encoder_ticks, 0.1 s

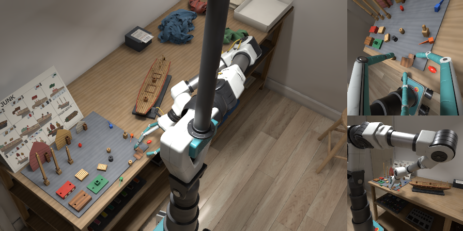R joints 53 80 -96 133 -133 19 -8, 313 -106 51, 36 62 -70, -12 -71 -70, 72, tips 0 -43 200, 37 22 199, -37 21 199. Torso joints 404. Base. Camera -383 713 1524, 36 -55 -76, -81 -59 5
2652,2959,952,3565,540,2266,1956,72,0,-43,200,37,22,199,-37,21,199,404,0,0,2048

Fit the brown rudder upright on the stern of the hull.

2648,2943,953,3555,534,2267,1959,72,0,-43,200,37,22,199,-37,21,199,404,0,0,2048
